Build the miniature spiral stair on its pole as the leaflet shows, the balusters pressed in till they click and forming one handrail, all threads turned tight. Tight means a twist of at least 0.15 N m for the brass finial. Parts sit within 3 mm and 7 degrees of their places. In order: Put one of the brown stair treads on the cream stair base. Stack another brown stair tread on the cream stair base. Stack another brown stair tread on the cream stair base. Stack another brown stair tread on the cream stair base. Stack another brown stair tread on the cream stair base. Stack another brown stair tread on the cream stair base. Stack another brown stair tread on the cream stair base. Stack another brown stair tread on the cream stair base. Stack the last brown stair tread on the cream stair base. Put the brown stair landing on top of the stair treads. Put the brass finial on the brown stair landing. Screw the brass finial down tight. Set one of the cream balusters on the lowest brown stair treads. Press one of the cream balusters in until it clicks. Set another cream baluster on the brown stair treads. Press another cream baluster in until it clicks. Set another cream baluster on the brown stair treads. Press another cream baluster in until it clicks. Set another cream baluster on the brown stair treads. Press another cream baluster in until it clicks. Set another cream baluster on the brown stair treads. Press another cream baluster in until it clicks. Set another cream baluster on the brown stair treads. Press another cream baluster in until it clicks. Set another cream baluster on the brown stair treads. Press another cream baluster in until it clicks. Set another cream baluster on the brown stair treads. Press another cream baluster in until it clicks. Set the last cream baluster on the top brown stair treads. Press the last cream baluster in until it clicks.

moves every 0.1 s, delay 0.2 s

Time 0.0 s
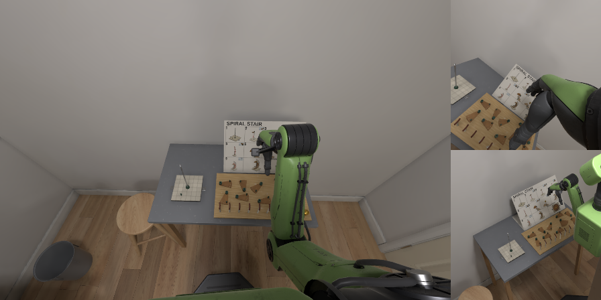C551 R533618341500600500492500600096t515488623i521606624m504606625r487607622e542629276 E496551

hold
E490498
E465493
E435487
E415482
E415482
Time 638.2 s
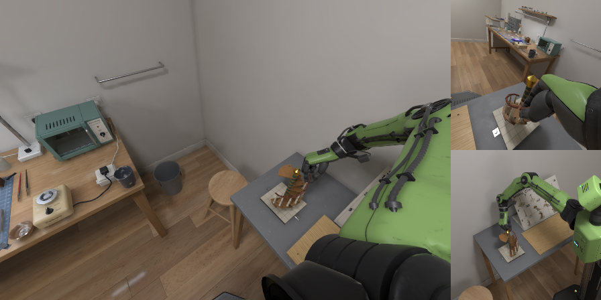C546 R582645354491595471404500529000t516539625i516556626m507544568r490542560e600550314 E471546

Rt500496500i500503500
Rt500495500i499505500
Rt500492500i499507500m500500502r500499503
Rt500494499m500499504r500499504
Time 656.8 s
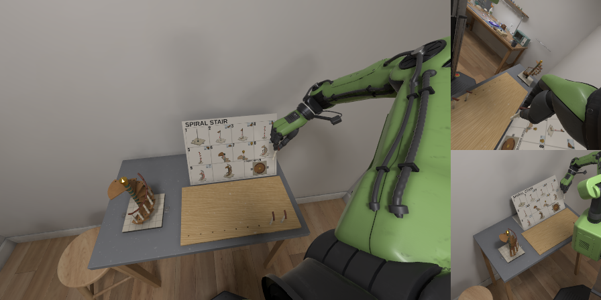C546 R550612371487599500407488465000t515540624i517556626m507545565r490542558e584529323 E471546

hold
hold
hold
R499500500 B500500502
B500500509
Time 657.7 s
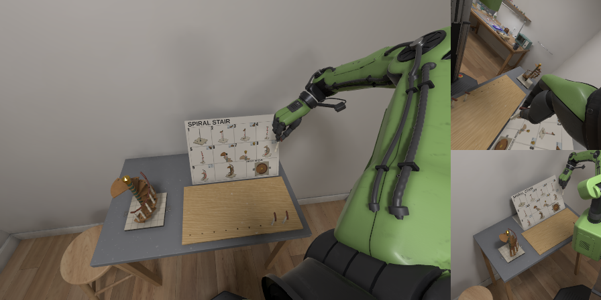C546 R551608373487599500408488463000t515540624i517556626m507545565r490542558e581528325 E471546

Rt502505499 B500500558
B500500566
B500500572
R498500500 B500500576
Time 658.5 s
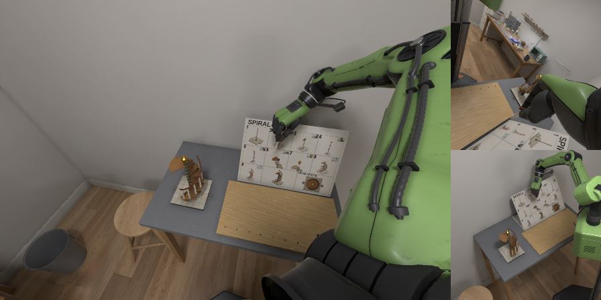C546 R550608372488599500408488463000t516539624i517555626m507545565r490542558e583528324 E471546

B500500579
B500500576
R500499499 B500500572
B500500565
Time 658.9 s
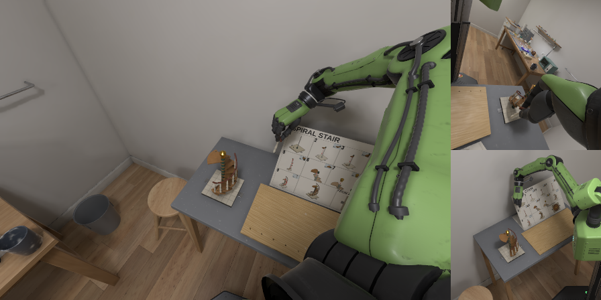C546 R550608372488599500408488463000t516539624i517555626m507545565r490542558e580528326 E471546

B500500557
B500500549
R501500499 B500500540
B500500530
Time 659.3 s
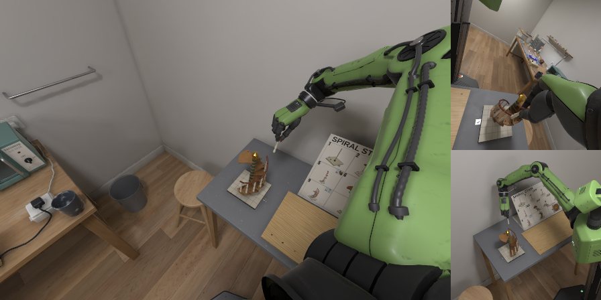C546 R550608372488599499408488463000t516539624i517555626m507545565r490542558e581528325 E471546

R501500500 B500500520
B500500510
R502500500
hold
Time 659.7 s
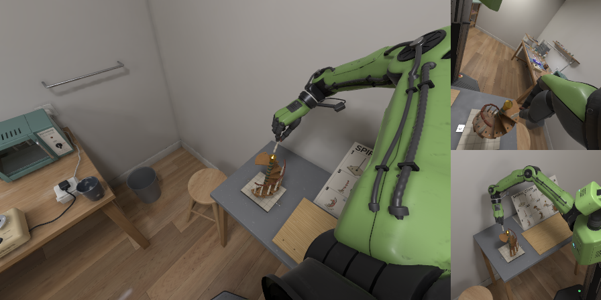C546 R550608373488599500408488463000t516539624i517555626m507545565r490542558e583528324 E471546

hold
hold
hold
R510513498500501500500
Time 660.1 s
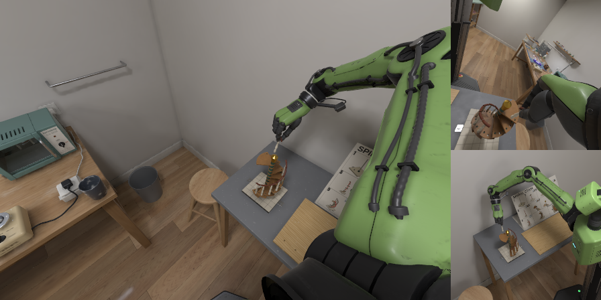C546 R551608373488599500408488463000t516539624i517555626m507545565r490542558e583528324 E471546

R521525496500503500500
R524527495
R519520496500502499500t500506498
R510511498
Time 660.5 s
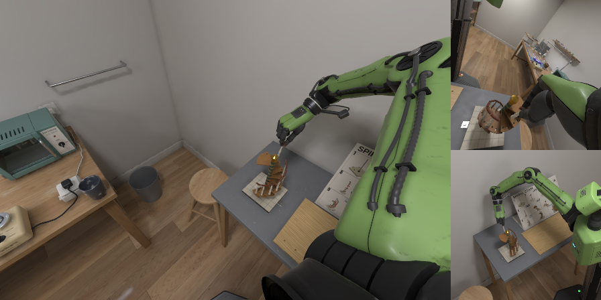C546 R558617371487599500407488466000t516539624i517555626m507545565r490542558e586533323 E471546

hold
hold
hold
R499504500501498499500
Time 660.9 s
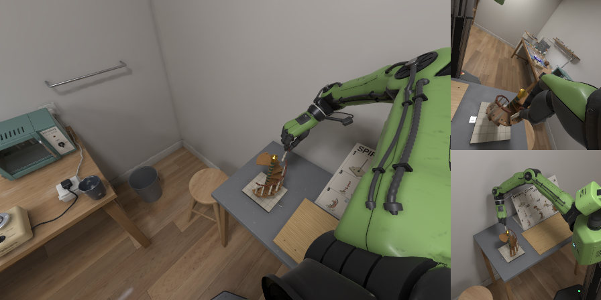C546 R560619371488599500406489467000t516539624i517555626m507545565r490542558e587535323 E471546

R498507499501496498500
R497509499501495497500
R497509499502495497500
R497507499502496498500
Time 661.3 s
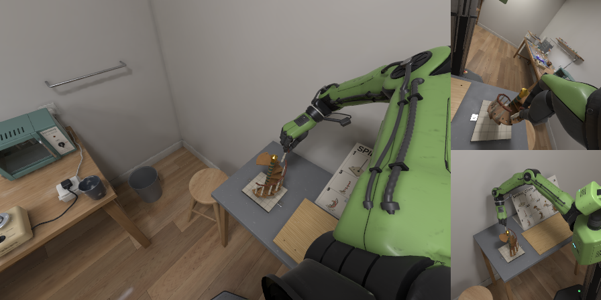C546 R560621371491600501408492462000t516539624i517555626m507545565r490542558e585535325 E471546

R498505499501497498500
R499503500
hold
hold
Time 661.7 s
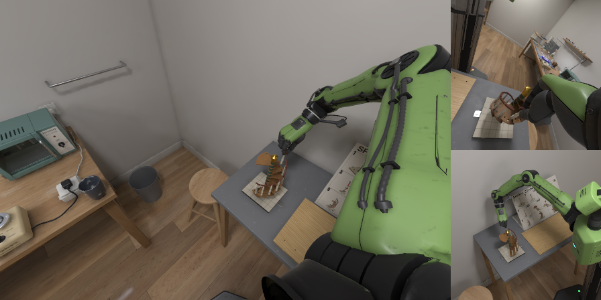C546 R559624371493600502409495458000t516539624i517555626m507545565r490542558e582535326 E471546

hold
R500501500
R500506500e501507500
R500510500e501511500
R500509500e500510500
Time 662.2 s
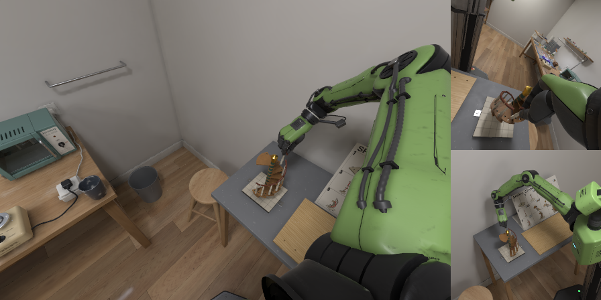C546 R559624371493600502409495458000t516539624i517555626m507545565r490542558e583535326 E471546

hold
hold
hold
hold
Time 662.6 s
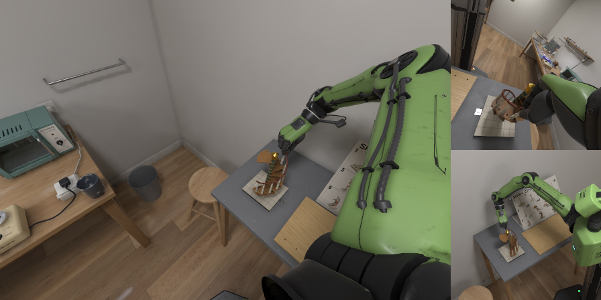C546 R559624371493600502409495458000t516539624i517555626m507545565r490542558e583535326 E471546

hold
R500502500
R500504500e500505500
R500507500e500508500
R500505500e500507500
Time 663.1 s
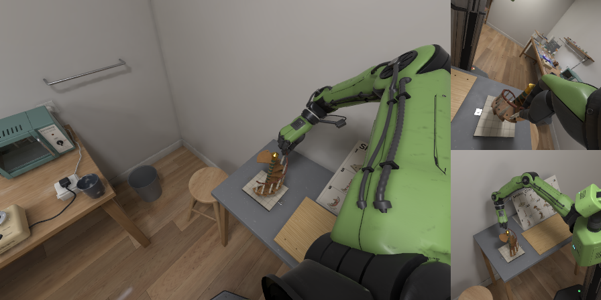C546 R559624370493600502409495458000t516539624i517555626m507545565r490542558e583535326 E471546

hold
Rt501505498i501495498
Rt501503499i500496499m500500501r500500501
Rm500499502
